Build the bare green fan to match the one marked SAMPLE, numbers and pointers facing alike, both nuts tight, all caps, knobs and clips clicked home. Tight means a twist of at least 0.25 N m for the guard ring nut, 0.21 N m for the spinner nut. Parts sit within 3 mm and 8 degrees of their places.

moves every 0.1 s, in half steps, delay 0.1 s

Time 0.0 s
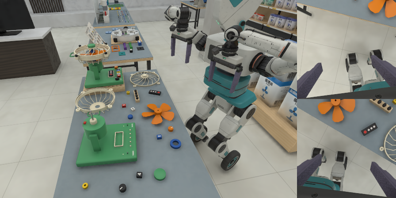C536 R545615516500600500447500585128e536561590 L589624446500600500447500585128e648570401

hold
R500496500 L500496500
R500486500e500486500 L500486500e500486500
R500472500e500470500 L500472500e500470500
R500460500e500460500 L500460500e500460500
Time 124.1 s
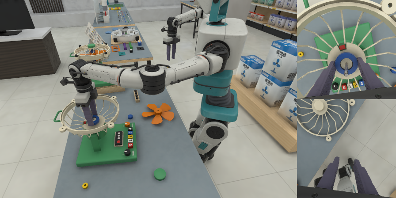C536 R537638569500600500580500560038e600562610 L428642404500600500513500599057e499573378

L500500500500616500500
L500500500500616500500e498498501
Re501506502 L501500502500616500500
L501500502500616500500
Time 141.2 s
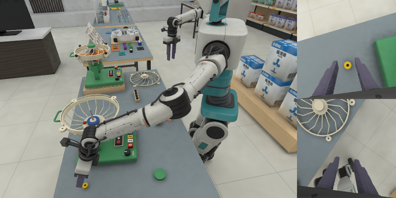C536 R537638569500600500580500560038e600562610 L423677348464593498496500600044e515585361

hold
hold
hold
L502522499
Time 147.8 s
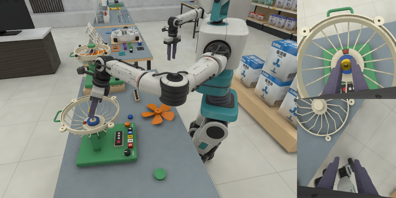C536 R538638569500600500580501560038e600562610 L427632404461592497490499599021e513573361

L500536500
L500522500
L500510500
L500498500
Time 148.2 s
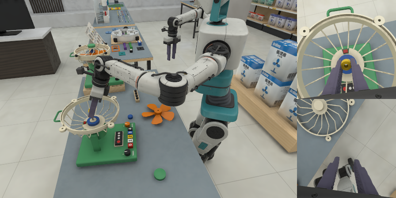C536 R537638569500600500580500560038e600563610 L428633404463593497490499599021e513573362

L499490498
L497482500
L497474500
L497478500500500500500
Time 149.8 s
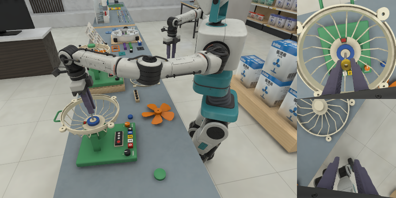C536 R537638569500600500580500560038e600563610 L430627404509600501490500600021e496568384

hold
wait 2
L500502500
hold
hold
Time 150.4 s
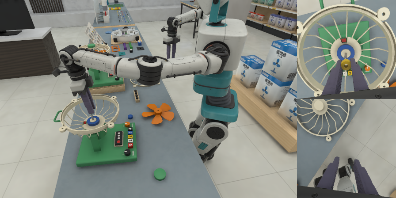C536 R537638569500600500580500560038e600563610 L430627404509600501490500600021e496568384

hold
L499506498
L500512497501500502500
L500514500
L500512500
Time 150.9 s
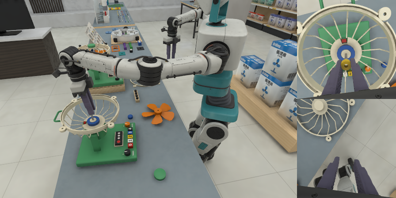C536 R537638569500600500580500560038e600563610 L430629404508600501490500600021e496569383

L500510500
L500510500
L500510500
L500510500
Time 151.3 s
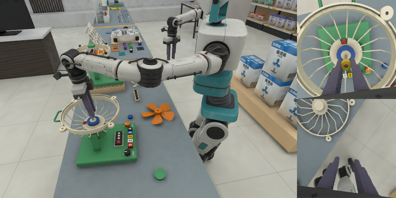C536 R537638569500600500580500560038e600563610 L430631404508600501490500600021e496570383

hold
hold
hold
L500506500
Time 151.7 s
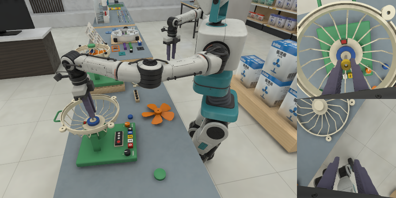C536 R537638569500600500580500560038e600563610 L430632404508600501490500600021e496570383

L500514500
L500520500
L500520500
L500520500
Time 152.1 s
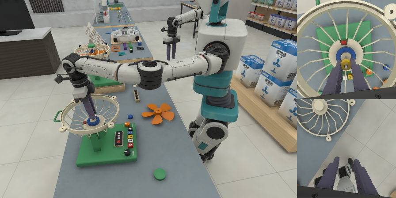C536 R537638569500600500580500560038e600563610 L430636404508600501490500600021e496572383

L500520500
L500518500
L500514500500500500512
L500508500
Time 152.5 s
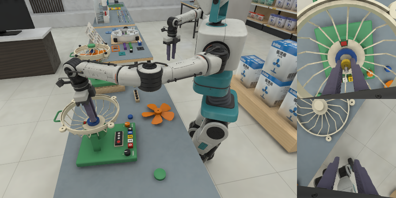C536 R537638569500600500580500560038e600563610 L430640404508600501490500600021e496573382

hold
hold
hold
hold
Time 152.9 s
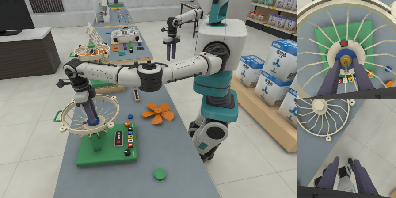C536 R537638569500600500580500560038e600563610 L430640404508600501490500600033e496574382

hold
hold
L500478500
L500454500
L501424502
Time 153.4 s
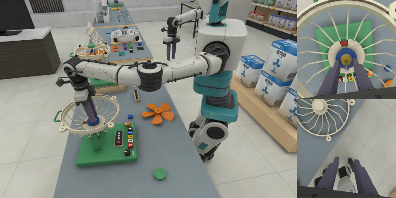C536 R537638569500600500580500560038e600563610 L430635404508600501490500599033e496572382

L506406505500502500535
L529410523e511460487
L555430544500504503500
L578460559500506503500
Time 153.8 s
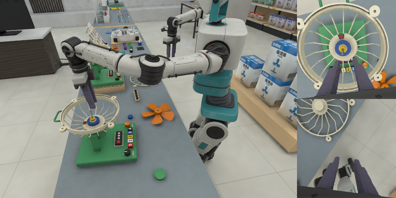C536 R537638569500600500580500560038e600563610 L434618408507600501491500600033e497566382

L591486570
L595500576500504500500
L595510576502506499500
L590530573502504499500e513506483
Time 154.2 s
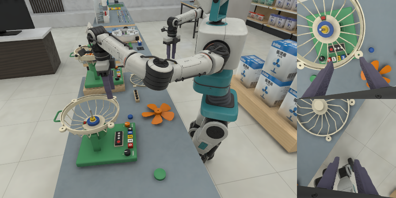C536 R537638569500600500580500560038e599562610 L456615425504600500496500600068e504566372

L585552569502504499500
L579572564502504499500
L572582559502504499500
L571586557503504500500
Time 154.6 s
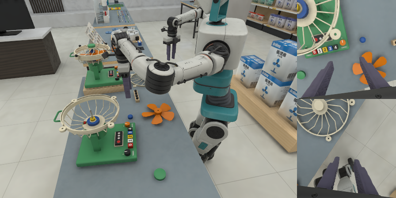C536 R537638569500600500580500560038e600562610 L473629439503600500499500600068e504569372

L571586557501506502500
L570586555501506502500e480522527
L570586555
L570584555503504500500
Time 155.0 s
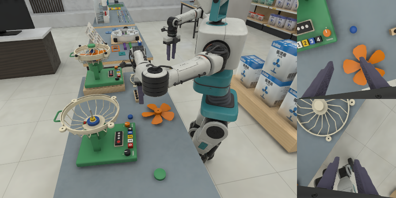C536 R537638569500600500580500560038e600562610 L489648451502600500502500600068e500575377

L570584555501506502500
L567582555501506502500
L562580551501504502500e475542560
L549568541501504502500
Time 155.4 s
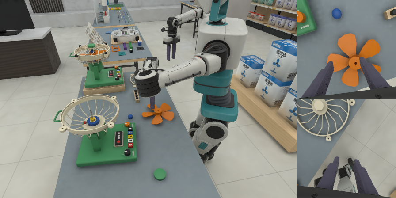C536 R537638569500600500580500560038e599562610 L503667462500600500506500600068e493584390

L534552527
L517530513
L505510504
hold
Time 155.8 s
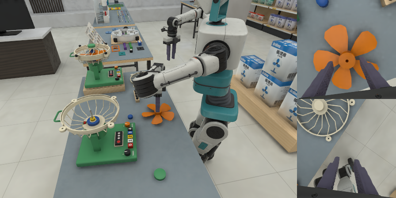C536 R537638569500600500580500560038e600562610 L508674466500600500507500600068e492589395

hold
L500518500500498500500
L501538502
L501542502500498500500
L500536500
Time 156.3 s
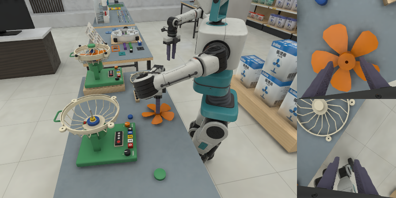C536 R537638569500600500580500560038e600562610 L508679466500600500506500600068e493593396

L498520501
L500506500
hold
L499502498500500500460
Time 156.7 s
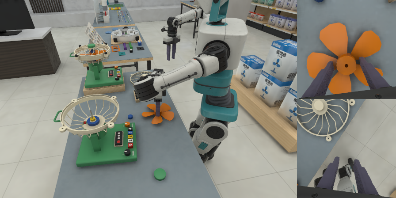C536 R537638569500600500580500560038e600562610 L508683467500600500506500600068e493594396

L499502498500500500460
L499502498500500500460
hold
hold
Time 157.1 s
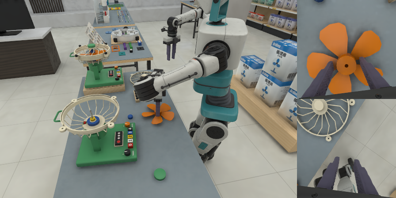C536 R537638569500600500580500560038e600562610 L508683467500600501506499600060e493594396

L500502500498500501460
L500502500498500501490
L500502500500500500490
L500502500500500500490
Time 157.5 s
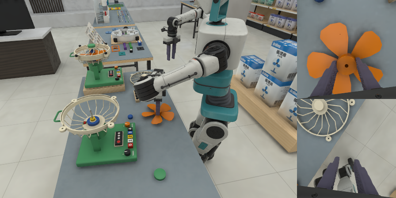C536 R537638569500600500580500560038e600562610 L508683466500600500506500600048e493594396

hold
hold
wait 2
L500478500
L499452498e494468495
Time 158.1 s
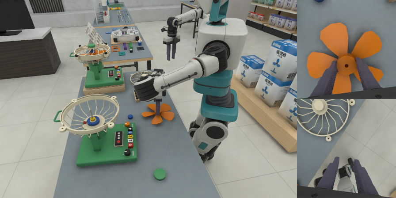C536 R537638569500600500580500560038e600562610 L508683466500600500506500600048e493593396

L486422491500502500500
L475404479499504498500
L464396472499508498500
L456394467500510500500
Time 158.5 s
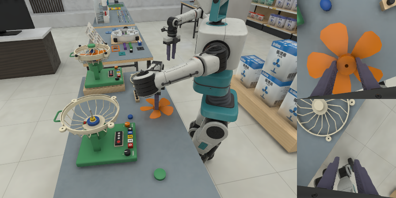C536 R537638569500600500580500560038e600562610 L504665463500600500508500600048e494582389

L454392464498510501500
L453392463498510501500
L453392463499512498500e520450470
L454392464499512498500e520452473
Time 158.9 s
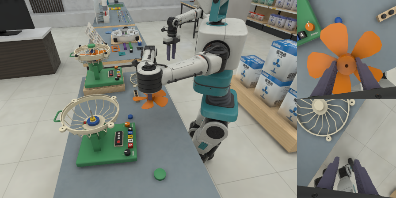C536 R537638569500600500580500560038e600562610 L494641455500600500516500599048e498571379

L454392464498510501500
L451396464498510501500
L444406457500510500500
L432422448500512500500
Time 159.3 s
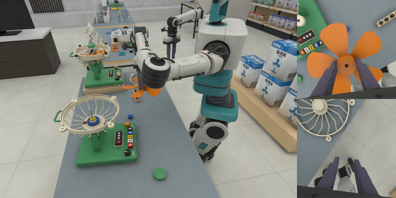C536 R537638569500600500580500560038e600563610 L485620449500600500524500597048e501565376

L418454436498512501500
L408484428498510501500
L403500425498510501500e507502490
L402502423500510503500e505498494
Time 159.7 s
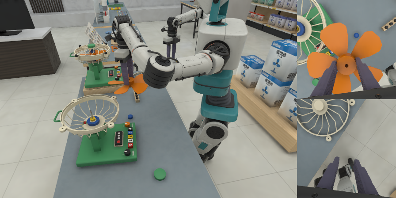C536 R537638569500600500580500560038e600562610 L466609433501600501533499594048e504563372

L402502423498510504500
L402502423498510504500
L402504423497510502500
L403506425497510502500
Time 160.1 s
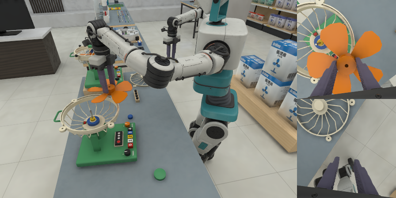C536 R537638569500600500580500560038e600562610 L444609416501600501541498591048e502563375

L418520436497508502500
L437536452498506504500
L464540474
L487534492
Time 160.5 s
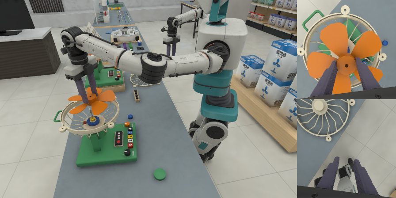C536 R537638569500600500580500560038e600562610 L429614404501600501546498589048e498565381

L497520500
hold
hold
L500500500
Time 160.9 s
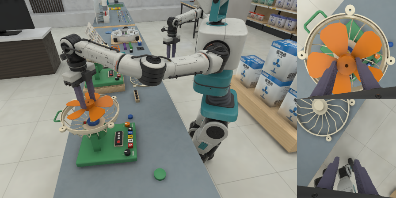C536 R537638569500600500580500560038e600562610 L428617404500600500546500589048e498566381

L500502500
L500508500
L500514500
L500522500
L500524500e504500495
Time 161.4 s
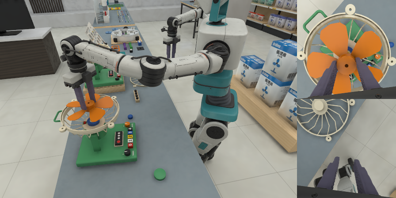C536 R537638569500600500580500560038e600562610 L428620404500600500546500589048e498567380

L500514500e499498498
hold
hold
hold
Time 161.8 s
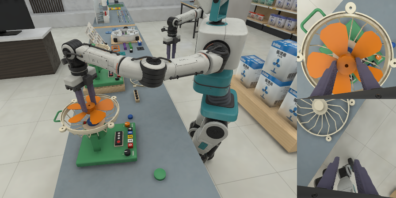C536 R537638569500600500580500560038e600562610 L428622404500600500546500589048e498567380

L500498500
L500492500
L498492501
L498496504
L500504503
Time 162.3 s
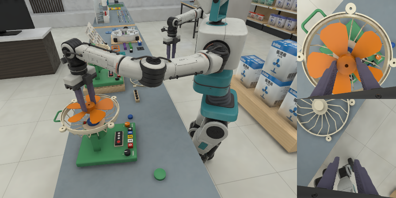C536 R537638569500600500580500560038e600562610 L428621404500600500546500589048e498567380

L498510501
L499510498
L500508500
hold
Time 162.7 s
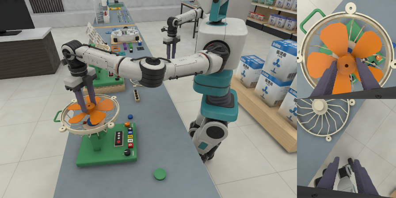C536 R537638569500600500580500560038e600562610 L428623404500600500546500589048e498567380

L500502500
hold
hold
L500530500
L500556500
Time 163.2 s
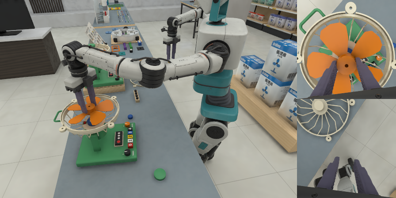C536 R537638569500600500580500560038e600562610 L428624404500600500546500589048e498568380

L502556499
L502564499
hold
hold
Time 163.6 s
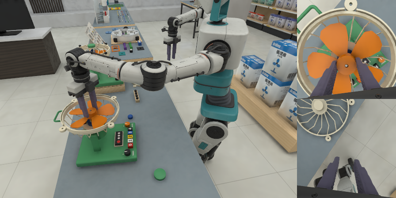C536 R537638569500600500580500560038e600562610 L428633404500600500546500589048e499571379

hold
hold
L500502500499500498511
hold
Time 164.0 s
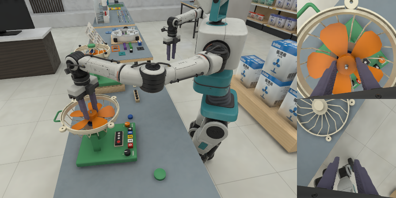C536 R537638569500600500580500560038e600562610 L428633404500600500546500589048e498572379

hold
L501502502
L501498502
L501480502
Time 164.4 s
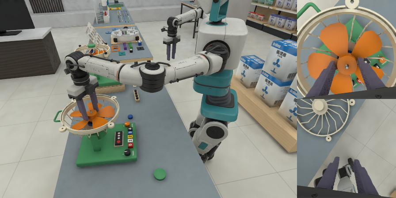C536 R537638569500600500580500560038e600562610 L428633404500600500546500589059e498571379

L501456504
L508428514501496502500
L521414532500490500493e501464504
L542436564500484500500e506468498
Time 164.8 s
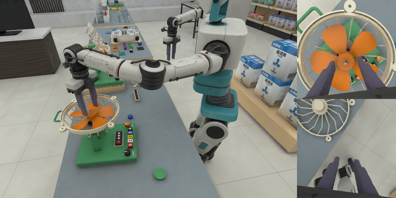C536 R537638569500600500580500560038e600562610 L429621406500600500544500590059e498566380

L561468594500478500500
L571490607500474497500
L573498610500474497500
L574504612502474499500
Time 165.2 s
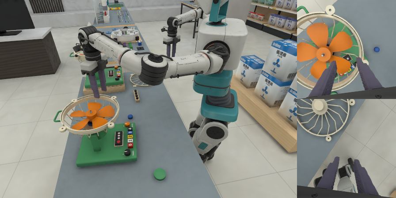C536 R537638569500600500580500560038e600563610 L440615423499600499530501595052e499564379

L572512609502474499500
L559546591503474498500e487506522
L546586573503474498500
L536610556502474499500
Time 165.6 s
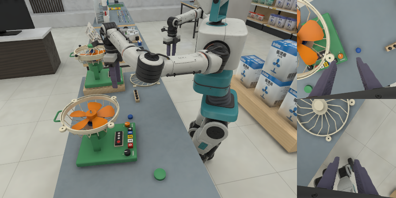C536 R537638569500600500580500560038e600562610 L456621447499600499508501600052e495566385

L529620543502474499500
L522626533502474499500
L517628527502474499500
L513628518503474500500e495546516
